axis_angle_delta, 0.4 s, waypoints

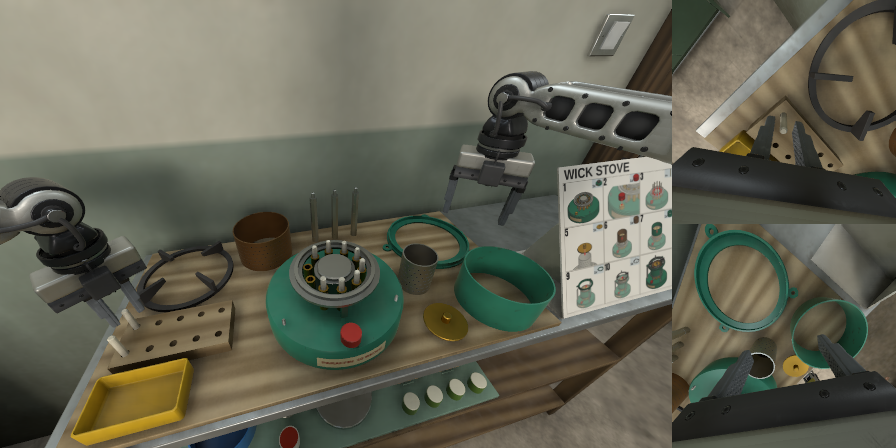R 502 -356 183, 0 0 -100, -59 -81 0, 90. L 450 295 84, 0 0 -100, 66 -75 0, 26. Base. Camera 127 -15 454, 81 -14 -58, -17 -99 0

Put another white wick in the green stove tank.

right position: 0.0 0.0 0.0
left position: 0.0 0.0 0.0; gripper: 0.7
base: 0.0 0.0 0.0
